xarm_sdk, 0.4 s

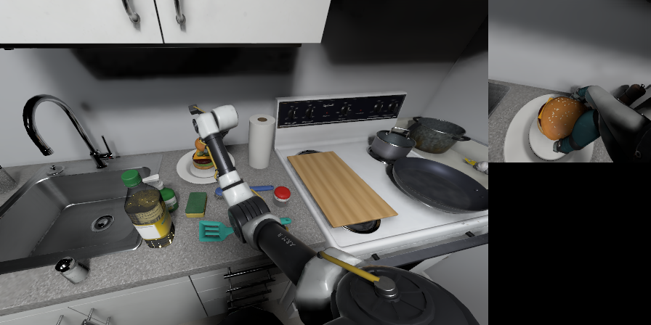R 696 -278 142, 26 31 -91, 81 -58 4, 86, tips 15 -5 124, 21 96 125, 4 97 125, -12 109 120, -28 92 108. Base. Head -33 37. Camera 82 -51 551, 65 -43 -63, -54 -84 2
arm.set_servo_cartesian([695.9, -278.0, 141.7, 177.5, -23.9, 55.5])
arm.set_gripper_position(761)
arm.move_thumb(15.0, -4.6, 124.1)
arm.move_index(20.7, 95.9, 124.9)
arm.move_middle(4.3, 96.7, 124.9)
arm.move_ring(-12.1, 108.8, 120.5)
arm.move_little(-27.9, 91.9, 107.9)
base.move(0.0, 0.0, 0.0)
head.move(-33.0, 37.0)

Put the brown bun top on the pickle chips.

arm.set_servo_cartesian([745.0, -274.4, 102.1, 177.0, -23.9, 59.6])
arm.set_gripper_position(741)
arm.move_thumb(15.0, -2.9, 124.7)
arm.move_index(20.7, 95.6, 125.1)
arm.move_middle(4.3, 96.1, 125.0)
arm.move_ring(-12.0, 108.8, 120.5)
arm.move_little(-27.9, 92.4, 108.0)
base.move(0.1, 0.1, 0.0)
